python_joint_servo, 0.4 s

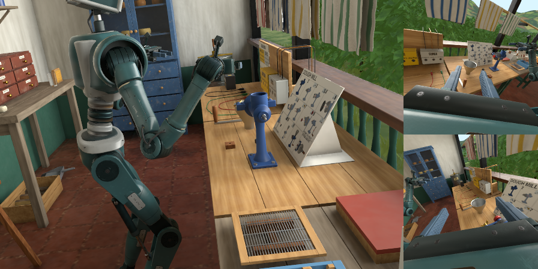R joints 4 31 45 122 -74 89 -36, 381 -324 356, 60 79 -14, 80 -60 0, 110. L joints 5 30 45 121 -74 90 -37, 381 329 353, 59 -79 -15, -80 -60 0, 43. Torso joints 439. Base. Camera -169 -1492 560, 33 88 -33, 92 -39 -11
right.servo_j([0.075, 0.536, 0.779, 2.124, -1.291, 1.553, -0.631])
right.gripper.move(0.110)
left.servo_j([0.081, 0.532, 0.787, 2.106, -1.293, 1.573, -0.638])
left.gripper.move(0.043)
torso.move(0.439)
base.move(0.000, 0.000, 0.000)

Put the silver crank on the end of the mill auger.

right.servo_j([0.074, 0.535, 0.780, 2.123, -1.292, 1.553, -0.632])
left.servo_j([0.082, 0.531, 0.784, 2.108, -1.295, 1.571, -0.637])
base.move(-0.003, 0.032, 0.178)
